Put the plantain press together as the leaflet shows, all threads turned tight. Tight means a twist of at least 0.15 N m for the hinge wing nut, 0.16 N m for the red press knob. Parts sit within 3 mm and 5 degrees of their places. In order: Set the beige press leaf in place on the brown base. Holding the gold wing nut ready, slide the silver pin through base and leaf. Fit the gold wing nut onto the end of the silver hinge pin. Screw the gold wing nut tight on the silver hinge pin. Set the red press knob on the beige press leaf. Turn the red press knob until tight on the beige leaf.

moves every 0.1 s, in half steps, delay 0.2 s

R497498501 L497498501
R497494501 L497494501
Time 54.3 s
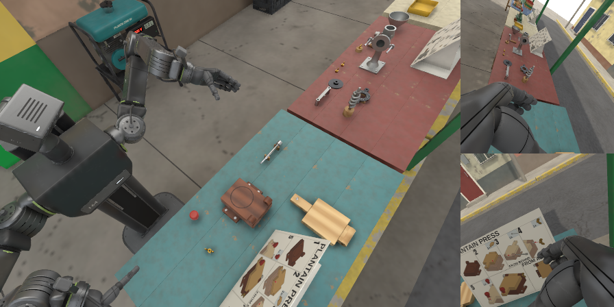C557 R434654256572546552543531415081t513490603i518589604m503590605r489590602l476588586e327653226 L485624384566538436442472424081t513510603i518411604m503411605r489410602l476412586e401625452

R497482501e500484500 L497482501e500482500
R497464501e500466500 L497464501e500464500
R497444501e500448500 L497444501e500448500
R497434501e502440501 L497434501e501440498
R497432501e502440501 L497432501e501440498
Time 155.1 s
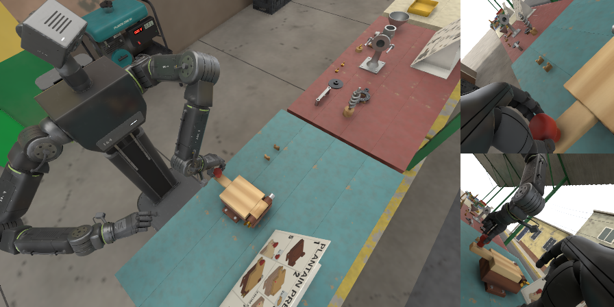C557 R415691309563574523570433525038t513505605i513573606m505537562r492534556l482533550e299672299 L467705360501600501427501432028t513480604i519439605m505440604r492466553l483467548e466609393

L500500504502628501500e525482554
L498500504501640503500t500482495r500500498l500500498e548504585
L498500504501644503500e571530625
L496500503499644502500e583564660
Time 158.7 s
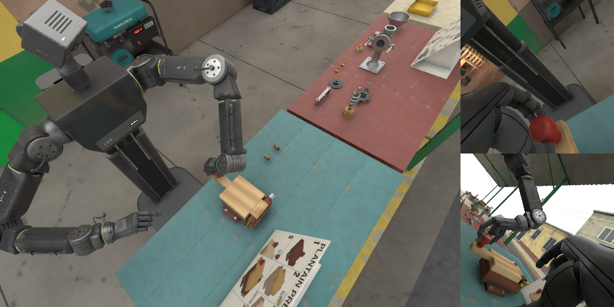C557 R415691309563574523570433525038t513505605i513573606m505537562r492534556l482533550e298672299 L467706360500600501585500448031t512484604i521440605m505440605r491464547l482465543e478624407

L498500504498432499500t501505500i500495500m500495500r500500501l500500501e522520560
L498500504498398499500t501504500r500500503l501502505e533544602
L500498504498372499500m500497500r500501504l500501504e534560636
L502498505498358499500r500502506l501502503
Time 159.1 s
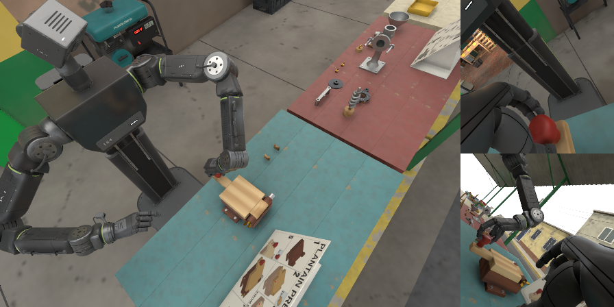C557 R415691309563574523570433525038t513505605i513573606m505537562r492534556l482533550e299672299 L467706360501600501595499468039t512487604i520436605m505436605r491464547l481465543e479624411

L503496504498352499500m500499500l501501502
L501496503497352501500r500500502l501501502e501506623
L499496502497356501500r500500502l500500502e494498608
L499498502496360500500e491496587
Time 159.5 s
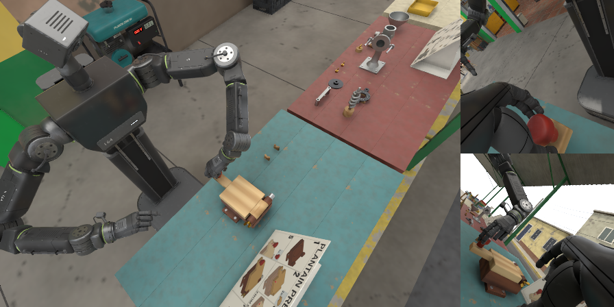C557 R415691310563574523570433525038t513505605i513573606m505537562r492534556l482533550e299672299 L467706361502600502591497542042t513488604i520434605m505434605r491466553l482467548e484631431

L497496501496370500500l500500501e490488562
L494494499493382501500e492502545
L492494498493390501500i499500500
L492496498496382500500
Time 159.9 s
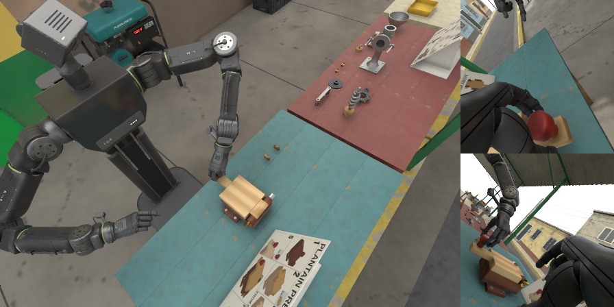C557 R415691310563574523570433525038t513505605i513573606m505537562r492534556l482533550e299672299 L468706361502600504538496592043t513489604i521433605m505433605r491466555l482467549e483630446

L496496498496368498500t500499500
L499496497495356497500
L502494496494352495500e511540426
Re502502501 L500494496494352495500e511498381
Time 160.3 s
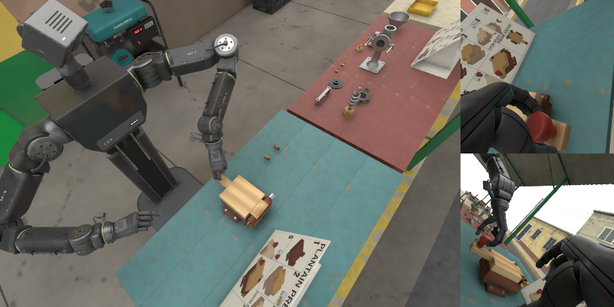C557 R415691309563574523570433525038t513505605i513573606m505537562r492534556l482533550e299672299 L466706361500600504475496597043t513488604i520433605m505433605r491466555l482468550e482634450

L495498496497352496500e498414324
L496498498500352496500e469356288
L504496502501350494500e438342283
L508492506504350491500e417366309
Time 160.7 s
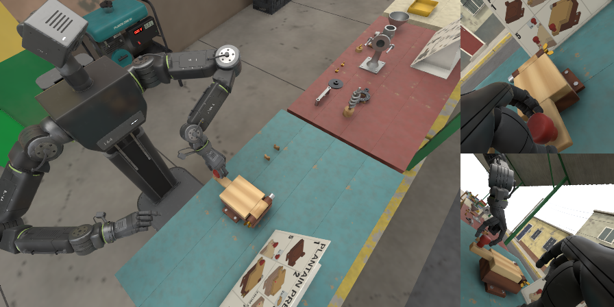C557 R415691310563574523570433525038t513505605i513573606m505537562r492534556l482533550e299672299 L466706360497600500413497549042t513488604i520433605m505433605r491466555l482468550e484636435

L507490508506348492500e407398338
L505492507504350495500e419438374
L502494505502356496500e434466406
L499496502501396498500
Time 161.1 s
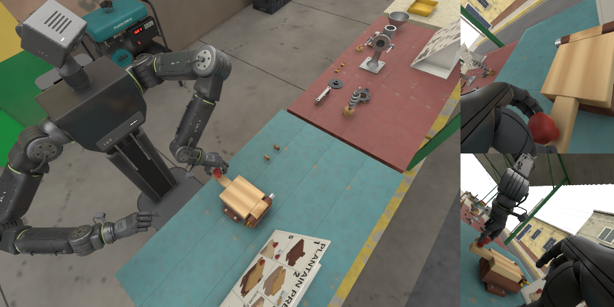C557 R415691309563574523570433525038t513505605i513573606m505537562r492534556l482533550e299672299 L467706360499600500404499472042t513488604i520433605m505433605r491466555l482468550e474614405

L497496501501438498500
hold
hold
hold
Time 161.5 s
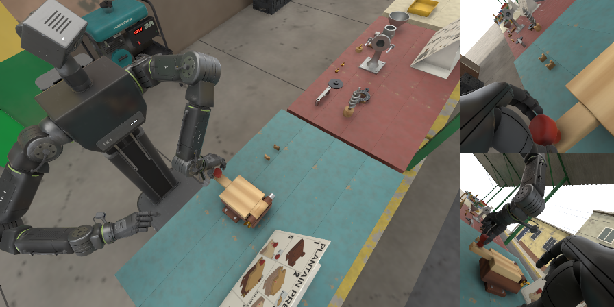C557 R415691309563574523570433525038t513505605i513573606m505537562r492534556l482533550e299672299 L467706360501600500433500426042t513488604i520433605m505433605r491466555l482468550e466610394

hold
L499500502502502501500t500494500i500505500m500506500
L501500503500504500500t500489500i500511500m500511500
L501500503500508500500t500496500i500501500m500501500
L501498503500512500500t500491499i500503500m500503499r500500499l500499499
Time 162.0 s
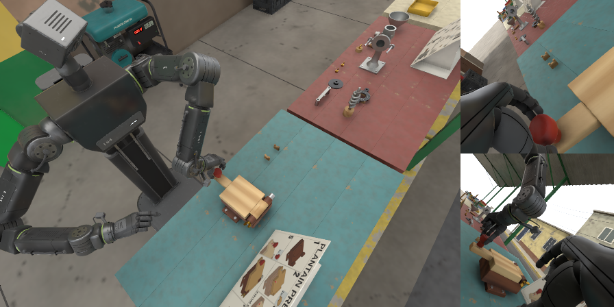C557 R415691309563574523570433525038t513505605i513573606m505537562r492534556l482533550e299672299 L467706360501600500435501424040t513487604i520434605m505434605r491466555l482468550e466610393

L500498504500514500500t501484496i499506499m500505498r500500498l501500498
L500500504500518500500t501481495i499509498m500508497
L500500504500524500500t501481495i499511498m500510497r500500498l501499498
L499500502500536500500r500500498l501500498e495486502
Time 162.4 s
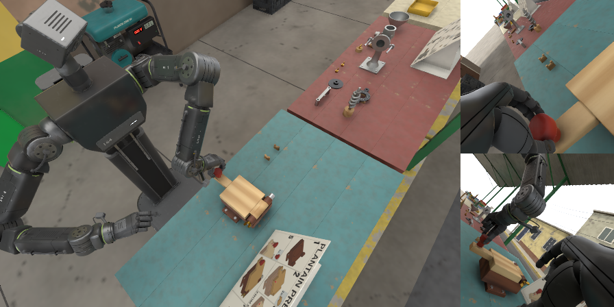C557 R415691309563574523570433525038t513505605i513573606m505537562r492534556l482533550e299672299 L467706360501600501430501429029t513480604i520438605m505439605r491466554l482467548e466609393

L499500502500568500500r500500498
L501500503500602500500r500500498l500500498e511480532
L501500503501628503500
L498500504501640503500r500500498l500500498e549502588
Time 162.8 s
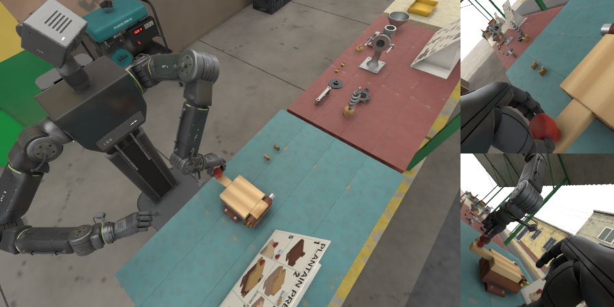C557 R415691309563574523570433525038t513505605i513573606m505537562r492534556l482533550e299672299 L467706360501600501419501442028t513480604i520439605m505440605r491466552l483467546e465608394

L498500504501644503500e571532625
L496500503499644502500r500499498l500499498e583564660
L496500503497644501500e578586684
L498500504497644501500e558594692
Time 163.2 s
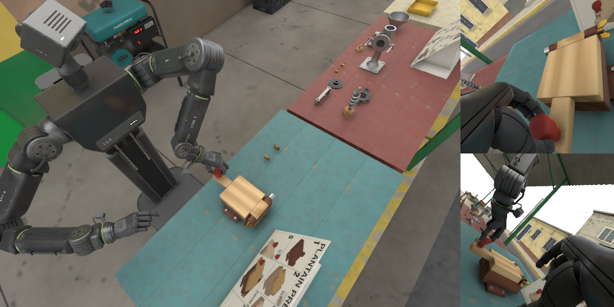C557 R415691309563574523570433525038t513505605i513573606m505537562r492534556l482533550e299672299 L467706360500600502401500510028t513480604i520439605m505440605r492466550l482467544e471607405

L500500504498644499500r500499498l500499500e535588681
L500500504498642499500e515570649
L500500504497626501500e502542606
L500500504496606503500
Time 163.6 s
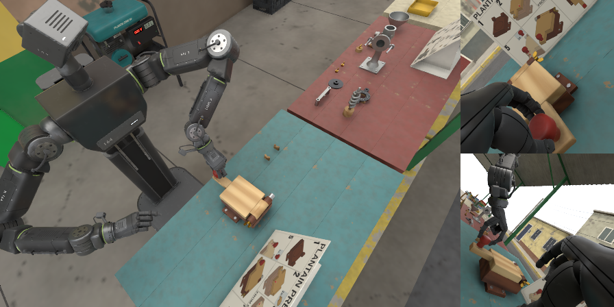C557 R415691309563574523570433525038t513505605i513573606m505537562r492534556l482533550e299672299 L467706360500600502437498578028t513480604i520439605m505440605r492465548l482466543e482619433

L498500504496588503500
L500500504496578503500e491444473
L501500503497570501500e496472476
L502500501498566499500
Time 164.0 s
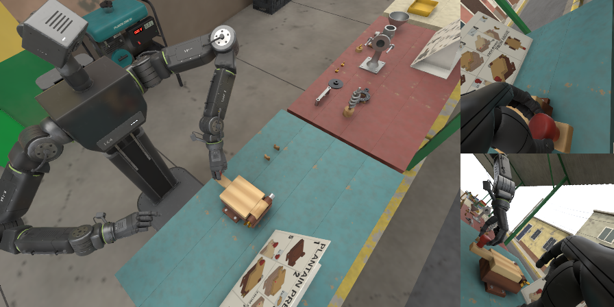C557 R415691309563574523570433525038t513505605i513573606m505537562r492534556l482533550e299672299 L467706360501600502501498600028t511479604i520439605m505439605r492464547l482465543e481619443

L502498501500564500500e512570517
L501500503501566503500
L501500503501584503500
L498500504501608503500
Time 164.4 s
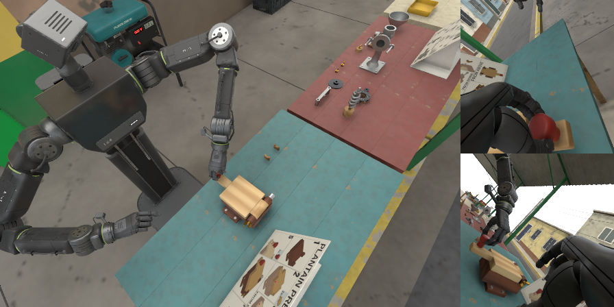C557 R415691309563574523570433525038t513505605i513573606m505537562r492534556l482533550e299672299 L467706360502600501533498594028t512479604i520439605m505439605r492464547l482465543e482621443

L497500501501630503500e511558432
L496500500500642504500e507536408
L496500500502646505500e501520383
L495500502502646505500e493502372
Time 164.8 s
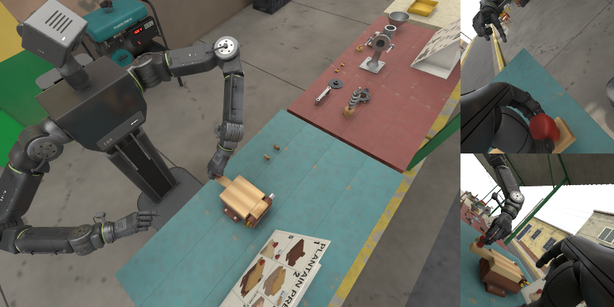C557 R415691309563574523570433525038t513505605i513573606m505537562r492534556l482533550e299672299 L467706360503600501582497557028t512480604i520439605m505439605r492464547l482465543e484634438

L495500502503646504500e481472360
L493500501504644502500t503481495e460426343
L496498503502610501500e457418368
L498498504503566499500t503480494i499508498m500506498
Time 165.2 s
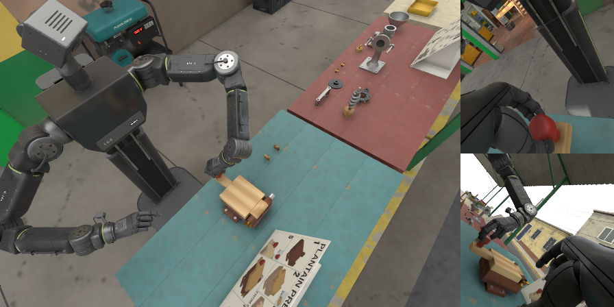C557 R415691309563574523570433525038t513505605i513573606m505537562r492534556l482533550e299672299 L467706360501600500600499492028t512481605i520440605m505440605r492464547l482465543e483634423

L500498504503528499500
hold
hold
Lt500479494m500506499
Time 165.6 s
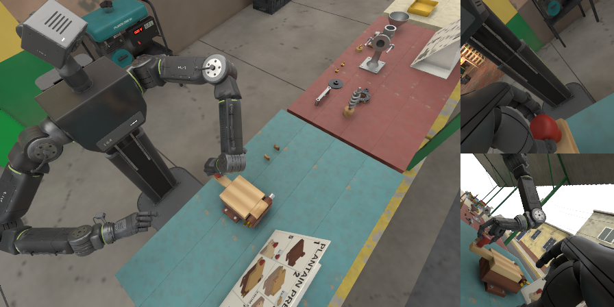C557 R415691309563574523570433525038t513505605i513573606m505537562r492534556l482533550e298672299 L467706360501600500584500446028t514481605i520441605m505441604r492464547l482465543e478624407

Lt500487497i500505499m500504499
L498500504500496500500t500498500i500501500m500501500
L498500504500494500500t501501500i500499500m500499500
L498500504500490500500t501501500i500498500
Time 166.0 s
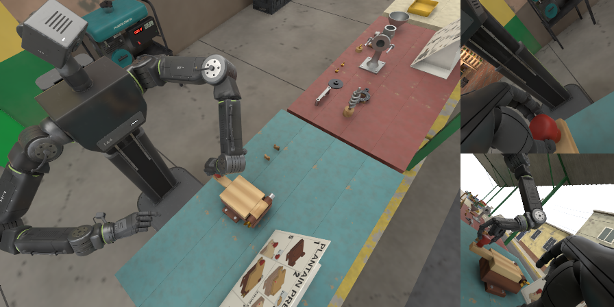C557 R415691309563574523570433525038t513505605i513573606m505537562r492534556l482533550e298672299 L467706360501600500584500445028t514481604i520440605m505441605r492464547l482465543e478624407

L499500502500486500500t501501500i500498500m500498500
L499500502500478500500t501502500i500497500m500497500
L499498502500458500500t500505500i500495500m500494500r500500501l500500501
L498498504500422500500t499504500r500501503l501502503e525528568
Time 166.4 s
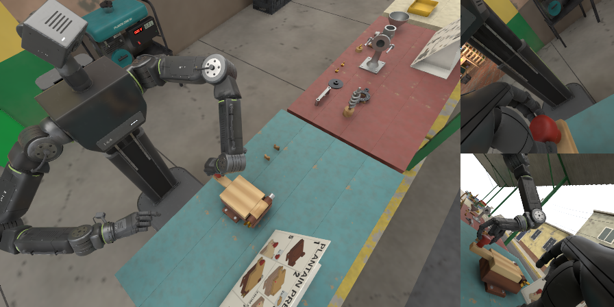C557 R415691309563574523570433525038t513505605i513573606m505537562r492534556l482533550e299672299 L467706360501600500587500450033t514484605i520438605m505439605r492464547l482465543e478624408

L498498504500388500500r500503504l501502504e534550610
L500500504498366499500r500501505l500501502e533564638
L503498504498356499500t499500500l500500501
L503496504498352499500r500500503l500500501
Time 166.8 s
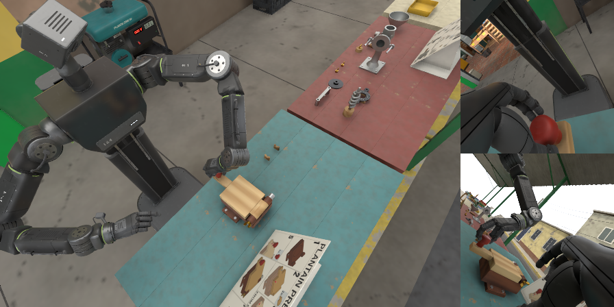C557 R415691309563574523570433525038t513505605i513573606m505537562r492534556l482533550e299672299 L466706360501600501598499480042t514488605i520434605m505434605r492466550l482467546e481627416

L501496503497354501500e498498619
L499496502496358500500r500500502l500500501e492496603
L497496501496366500500l500500501e490490580
L496496500496376500500l500500501e491492556
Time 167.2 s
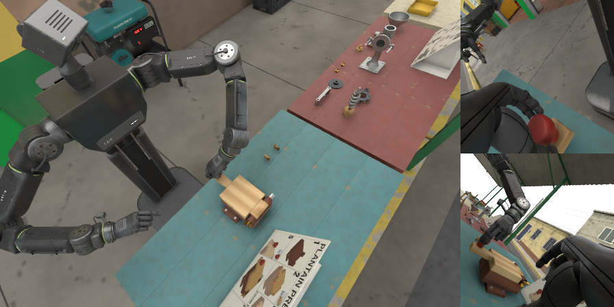C557 R415691310563574523570433525038t513505605i513573606m505537562r492534556l482533550e299672299 L467706361502600502578497563042t513488605i520434605m505434605r492466554l482467547e484631441

L493496501495386502500r500500501l500500501e493506546
L494496499495388502500l500500501
L494496499496380500500l501500501
L499494497495366497500l501500501
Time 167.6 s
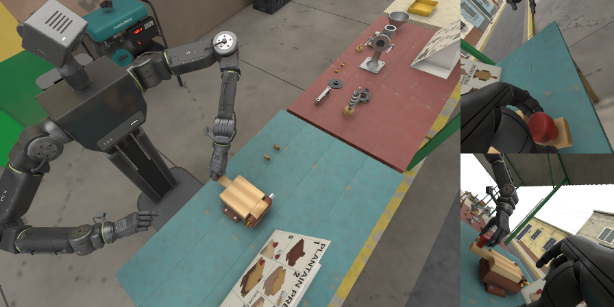C557 R415691309563574523570433525038t513505605i513573606m505537562r492534556l482533550e299672299 L467707361501600503528496596042t513488605i520434605m505434605r492466555l482467548e483630448

L502494496494356495500
L503494495494352495500l500500501e512530415
Re501500498 L498496495495350496500e512482366
L495498496497352496500e492398310
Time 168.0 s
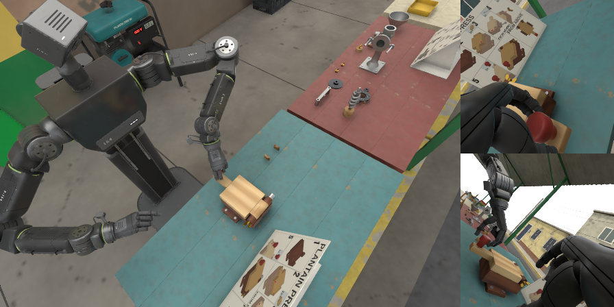C557 R415691310563574523570433525038t513505605i513573606m505537562r492534556l482533550e299672299 L467707361499600503461497592042t513488605i520434605m505433605r492466556l482467549e483637449

L498496499500352496500e461348281
L505494503503352493500e431340284
L509492509504350491500m500501500e414372314
L507492508504348491500e408408345
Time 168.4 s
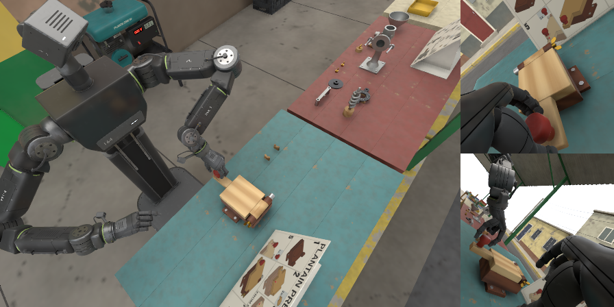C557 R415691309563574523570433525038t513505605i513573606m505537562r492534556l482533550e299672299 L465707360497600500407497537043t513488605i520434605m505432605r492466556l482467550e483628425

L504492506503350493500e421446379
L501494503502364496500e438472412
L499494502503404499500
L497496501
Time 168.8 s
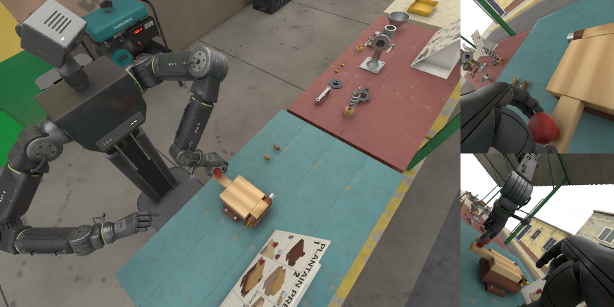C557 R415691309563574523570433525038t513505605i513573606m505537562r492534556l482533550e299672299 L467706360500600500409500458042t513488605i520434605m505433605r492466556l482467550e470611399

hold
L499498502500494500500
hold
hold
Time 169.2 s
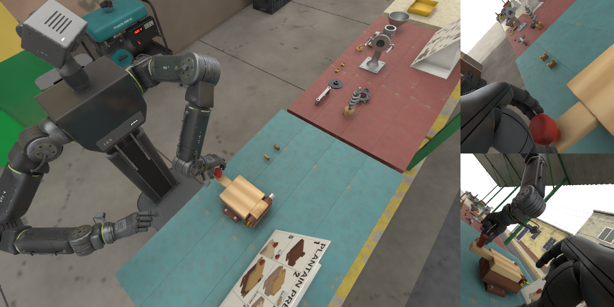C557 R415691309563574523570433525038t513505605i513573606m505537562r492534556l482533550e299672299 L467706360500600501434501425042t513488605i520434605m505433605r492466556l482467550e466610393

L501500503500502500500t500499500i500501500m500501500
L500500504500504500500t500493500i500507500m500506500
L500500504500508500500t500491500i500508500m500508500
L498498504500510500500t500494499i500503500m500502500r500500499
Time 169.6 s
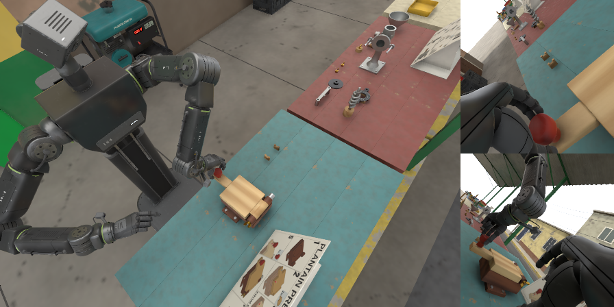C557 R415691309563574523570433525038t513505605i513573606m505537562r492534556l482533550e299672299 L467706360501600501434501425039t513487605i520435605m505435605r492466556l482467550e466610393

L499498502500514500500t501489498i499504499m500504499r500500498l500500498
L499500502500518500500t501483495i499508498m500507497r500500497
L499500502500524500500t501483496i499509498l501500498
L500498504500536500500t501482495i499511497m500509497r500500498l501499498
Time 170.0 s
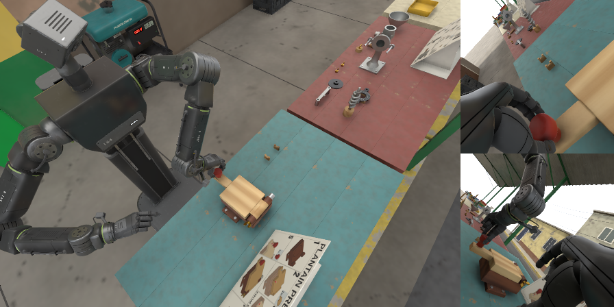C557 R415691309563574523570433525038t513505605i513573606m505537562r492534556l482533550e299672299 L467706360501600501429501430029t513480604i520439605m505439605r492466554l482467549e466610393

L501498503500566500500i499512498m500509498r500500498
L501500503500602500500t500489498i499508499m500506499r500500498l500500498e511480532
L501500503500628500500t500488497r500500498l500500498
L498500504501640503500t500486496i499508498m500506498r500500498e546500584
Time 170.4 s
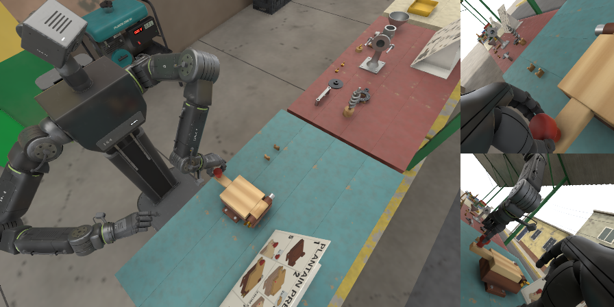C557 R415691309563574523570433525038t513505605i513573606m505537562r492534556l482533550e299672299 L467706360501600501415501447028t513480604i520439605m505440605r492466552l483466547e466608394

L496500503501644503500t500483496i500509498m500507498r500500498l500500498e570532622
L496500503501644503500t501482495i500510498m500508498r500500498e585564661
L496500503499644502500r500499498l500499498e578584684
L498500504497644501500e558592692
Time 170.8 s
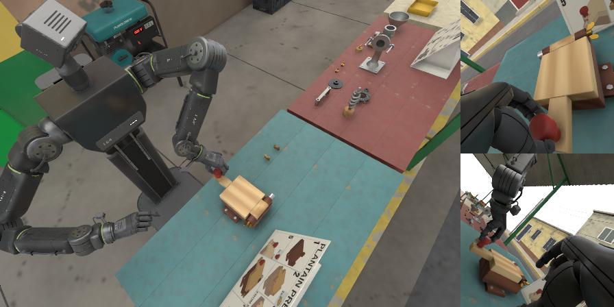C557 R415691309563574523570433525038t513505605i513573606m505537562r492534556l482533550e299672299 L467706360500600502402500520028t513480604i520440605m505440605r492466549l482466545e471607405

L500500504497646501500e535586681
L501500507497642501500e514568651
L501500507497624501500i498511497r499499499e501542603
L500500504496604500500
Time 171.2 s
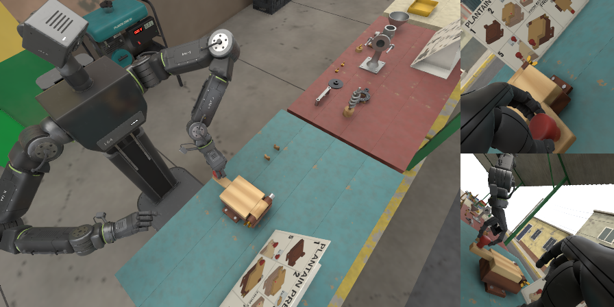C557 R415691309563574523570433525038t513505605i513573606m505537562r492534556l482533550e299672299 L467706360500600503453498588028t513480604i521439605m505440605r492465548l482465543e482622438

L498500504496586503500
L498500504498576504500e492448471
L501500503499570502500m500510497r500499500e496470476
L502498501500566500500
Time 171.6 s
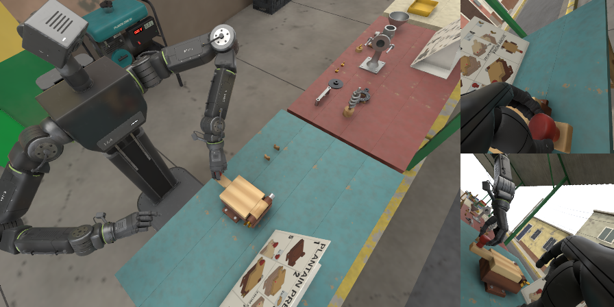C557 R415691309563574523570433525038t513505605i513573606m505537562r492534556l482533550e299672299 L467706360501600502501498600028t512479604i520439605m505439605r491465547l482465543e482622444

L500498500497564501500e511566519
L499498502499566502500
L499500502501584503500
L498500504501608503500
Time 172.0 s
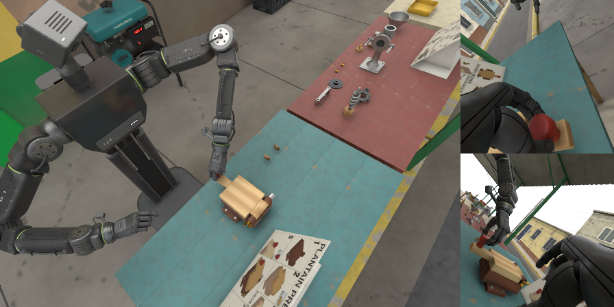C557 R415691309563574523570433525038t513505605i513573606m505537562r492534556l482533550e298672299 L467706360502600501536498593028t512480604i520440605m505440605r491464547l482465543e482621443

L496498503501630503500
L496498503498640504500e508544410
L496500503498646504500e502522385
L496500503501646503500e494502375
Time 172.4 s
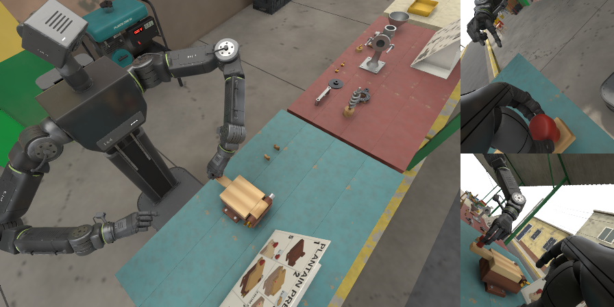C557 R415691309563574523570433525038t513505605i513573606m505537562r492534556l482533550e299672299 L467706360502600502581498559028t512480604i520440605m505440605r491464547l482465543e484633441

L495500502501646503500e483474361
L495500502502646501500e463428342
L497498501502614501500t503481495i499508498m500507498e456414366
L499498502503572499500
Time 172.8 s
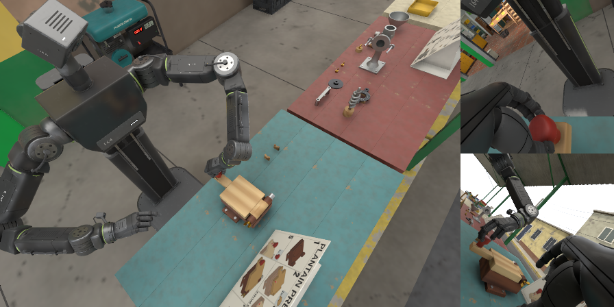C557 R415691309563574523570433525038t513505605i513573606m505537562r492534556l482533550e299672299 L467706360500600500597500474028t512482604i519442605m505442604r491464547l482465543e482632418

hold
Lt501479494m500505498
hold
hold
